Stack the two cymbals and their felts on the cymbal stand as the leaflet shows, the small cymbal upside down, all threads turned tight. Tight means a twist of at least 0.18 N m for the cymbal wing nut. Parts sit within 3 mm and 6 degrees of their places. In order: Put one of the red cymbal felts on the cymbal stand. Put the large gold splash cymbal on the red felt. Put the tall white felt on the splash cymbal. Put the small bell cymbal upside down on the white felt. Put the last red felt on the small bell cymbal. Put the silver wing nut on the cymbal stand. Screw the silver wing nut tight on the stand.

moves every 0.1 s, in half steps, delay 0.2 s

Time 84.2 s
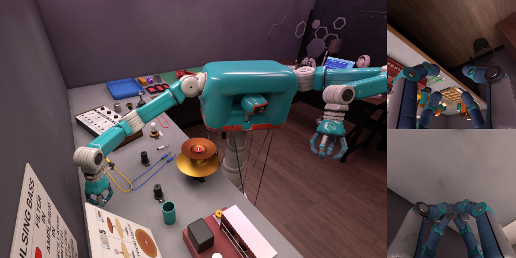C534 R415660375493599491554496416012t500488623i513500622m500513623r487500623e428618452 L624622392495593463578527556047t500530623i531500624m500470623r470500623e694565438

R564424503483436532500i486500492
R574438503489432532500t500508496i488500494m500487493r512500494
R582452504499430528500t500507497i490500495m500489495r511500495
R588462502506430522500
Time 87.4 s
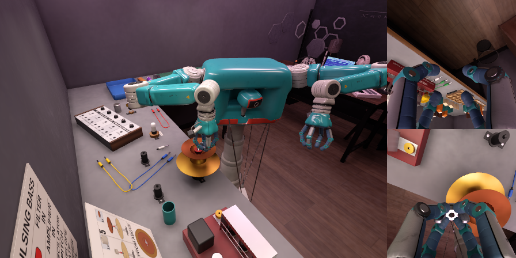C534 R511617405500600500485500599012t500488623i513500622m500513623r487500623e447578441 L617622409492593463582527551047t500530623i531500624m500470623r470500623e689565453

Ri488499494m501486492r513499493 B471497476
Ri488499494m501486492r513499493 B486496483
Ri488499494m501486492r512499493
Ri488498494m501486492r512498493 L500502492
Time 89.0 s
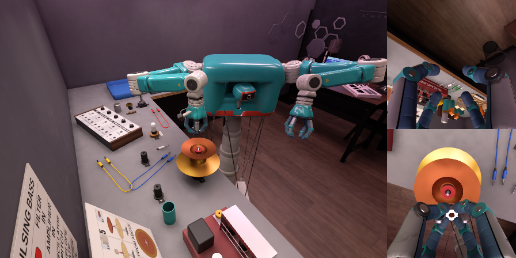C534 R505620425500600500489500599012t500488623i513500622m500513623r487500623e444580460 L610622422490593464585527545047t500530623i531500624m500470623r470500623e685565459

R508512504i488498494m501486493r512498494
R504502504i488498494m501486493r512498494
Ri488498494m501486493r512498494
Ri488498494m501486492r512498494
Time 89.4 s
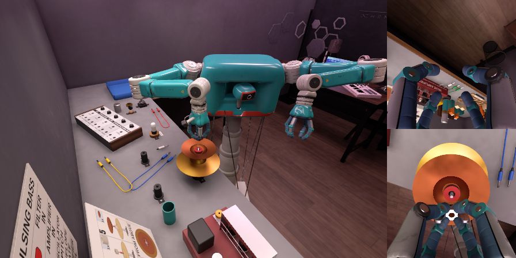C534 R508625425500600500488500599012t500488623i513500622m500513623r487500623e445582459 L610622422490593464585527545047t500530623i531500624m500470623r470500623e685565459

Ri488498494m501486492r512498494
Ri488498494m501486492r512498494
R498508502t500510495i488498494m501486492r512498494
R496530502i488498494m501486492r512498494
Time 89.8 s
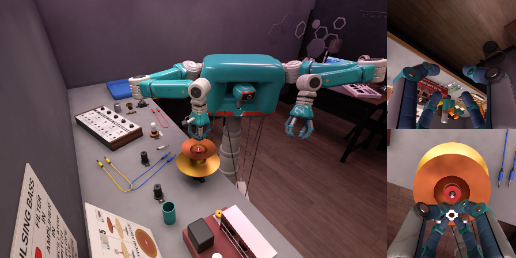C534 R508625425500600500488500599012t500488623i513500622m500513623r487500623e445582459 L610622421490593464585527545047t500530623i531500624m500470623r470500623e685565459

R496542500i488498494m501486492r512498494
R498538500i488498494m501486492r512498494
R500526502i488498494m501486492r512498494
R500510502i488498494m501486492r512498494
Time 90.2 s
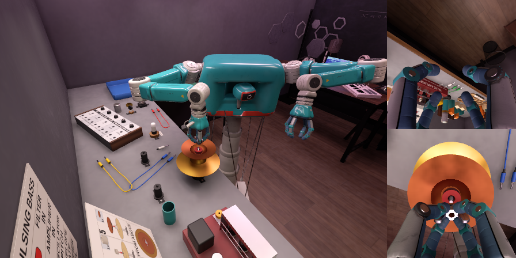C534 R507632424500600500488500599012t500488623i513500622m500513623r487500623e444587460 L610622422490593464585527545047t500530623i531500624m500470623r470500623e685565459

Ri488498494m501486492r512498494
Ri488498494m502486492r512498494
Ri488498494m502486492r512498494
R500498502i488498494m502486492r512498494
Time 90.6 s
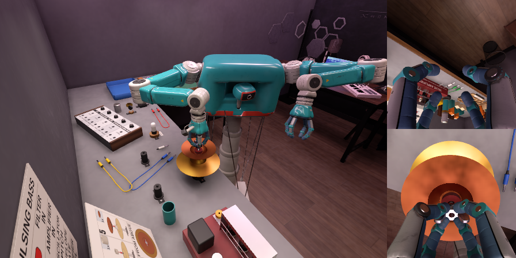C534 R507635425500600500488500599012t500488623i513500622m500513623r487500623e444587460 L610622422490593464585527545047t500530623i531500624m500470623r470500623e685565459

R500504502i488498493m502486492r512498494
R500508502t500510494i488498493m502486492r512498494
R500506502i488498494m502486492r512498494
R500506502i488498494m502486492r512498494
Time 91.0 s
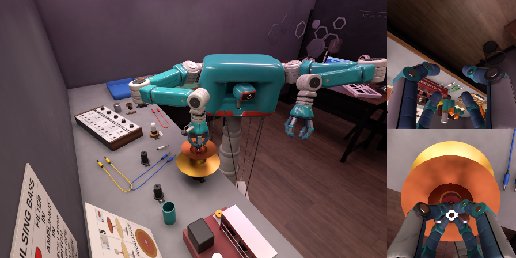C534 R507635424500600500488500599012t500488623i513500622m500513623r487500623e444588460 L610622422490593464585527545047t500530623i531500624m500470623r470500623e685565459

R500508502i488498494m502486492r512498494
R500506502i488498494m502486493r511498495
R498502502500500502500t500511494i488498493m502486492r512498494
Rt500512493i486498492m502484491r514497493
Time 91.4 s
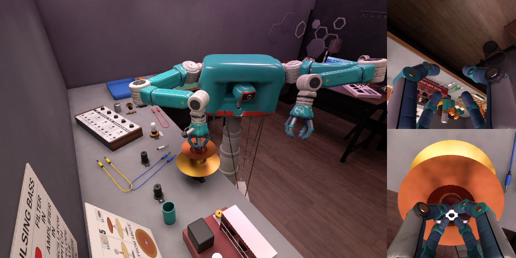C534 R507637424500600500488500599012t500488623i513500622m500513623r487500623e444589460 L610622422490593464585527545047t500530623i531500624m500470623r470500623e685565459

Ri486497492m502484491r514497493
Ri486497492m502484491r514497493
R498502502500520500500i486497492m502484491r514497493
R498502502500562500500i486497492m502484491r514497493
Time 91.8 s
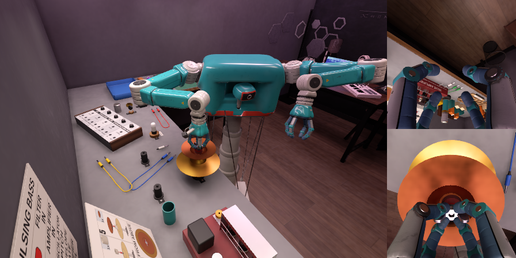C534 R507637424500600500488500599012t500488622i513500622m500513623r487500623e444589460 L610622422490593464585527545047t500530623i531500624m500470623r470500623e685565459

R498502502500594500500i486497492m502484491r514497493
R498502502500606500500i486497492m502484491r514497493
R498502502500586500500i486497492m502484491r514497493
R498500502500544502500i486497492m502484491r514497493
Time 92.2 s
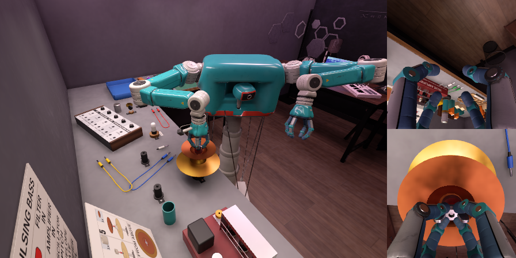C534 R507637424500600500537500593012t500488622i513500622m500513623r487500623e444590460 L610622422490593464585527545047t500530623i531500624m500470623r470500623e685565459

R498500502500514502500i486497492m502484491r514497493
Ri486497492m502484491r514497493
Ri486497492m502484491r514497493
Rt500507496i492498496m501491495r508498496
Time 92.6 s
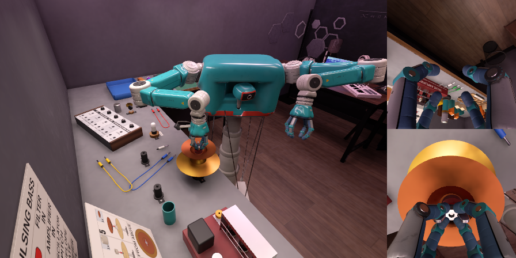C534 R507637424500600500563500578012t500488622i513500622m500513623r487500623e444590460 L610622422490593464585527545047t500530623i531500624m500470623r470500623e685565459

R496498504502500502500t500501500i499500500m500499500r501500500
R494496506t500499500i501500500m500501500r499500500
R494494506502500502500t500497500i503500500m500503500r498500500
R494494506t500496500i504500500m500503500r497500500
R494492506502500502500t500493500i508500500m500507500r494500499
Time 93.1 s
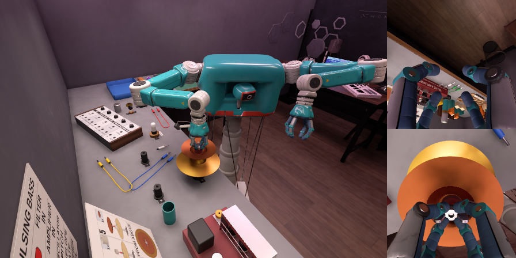C534 R507637425499600501563500578015t500486623i513500623m500515623r485500624e444589460 L610622421490593464585527545047t500530623i531500624m500470623r470500623e685565459

R494490506502500504500t500485500i516500500m500517499r485500498
R494492506t500480500i521500500m500526498r477500497
R496494506i517500501m500520500r480500499
R498494504502500502500m500510501r490500501
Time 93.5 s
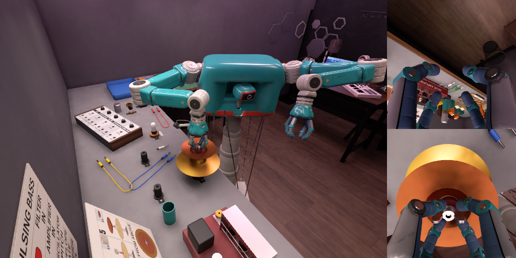C534 R505636426497600502563500578036t500475623i523500622m500525623r475500623e444589460 L610622421490593464585527545047t500530623i531500624m500470623r470500623e685565459

R498496504m500501501r498500501
R498496504i502500500r502500501
R496496506502500502500t500499500
R496496506
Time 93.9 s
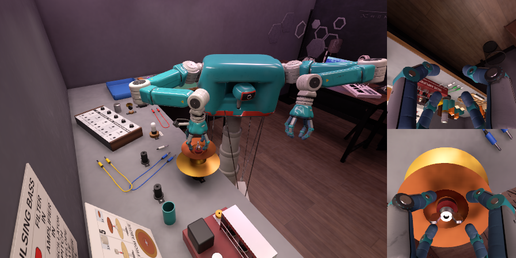C534 R505636426496600503563500578062t500463623i537500623m500539623r461500623e444588460 L610622421490593464585527545047t500530623i531500624m500470623r470500623e685565459

R496496504
R496496504500500502500
R492498500
R480498492500496502500
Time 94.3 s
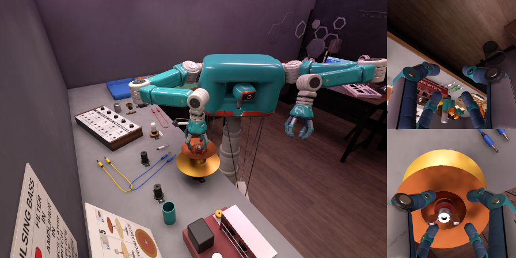C534 R504635427495600504563500578062t500462623i537500623m500538623r462500623e443588460 L610622422490593464585527545047t500530623i531500624m500470623r470500623e685565459

R468498491500492500500
R462496497500492500500e478488520
R464498509500494500500
R472498525500494500500
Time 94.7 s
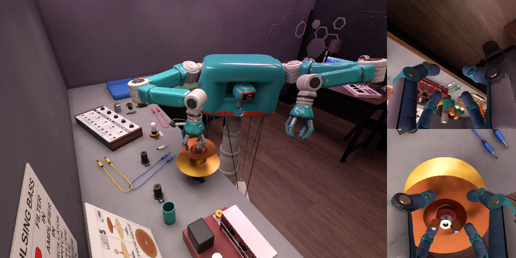C534 R499635425494600504560500580062t500462623i537500623m500538623r460500624e440587463 L610622422490593464585527545047t500530623i531500624m500470623r470500623e685565459

R485498534500492500500r504500499
R499498538500492500500r505500499
R513498534500492500500
R526498526500492500500r505500499
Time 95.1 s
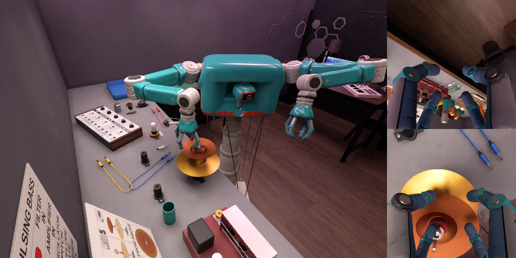C534 R494635430494600503555500583062t500462623i537500623m500538623r460500623e436585468 L610622421490593464585527545047t500530623i531500624m500470623r470500623e685565459

R536498515502492500500
R540498503502492500500
R538502489502490502500r499500501
R527500471500490502500
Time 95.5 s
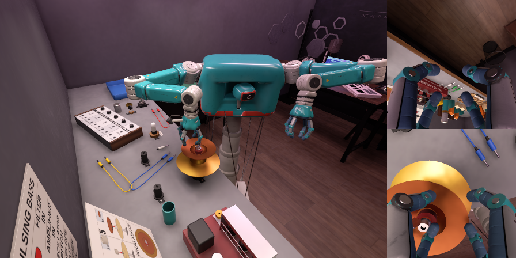C534 R499635434494600503551500586062t500462623i537500623m500538623r467500622e439586465 L610622421490593464585527545047t500530623i531500624m500470623r470500623e685565459

R511498462500492500500r496500502
R495498462500492500500r496500501
R481498466500492500500r495500501
R472496475498492500500
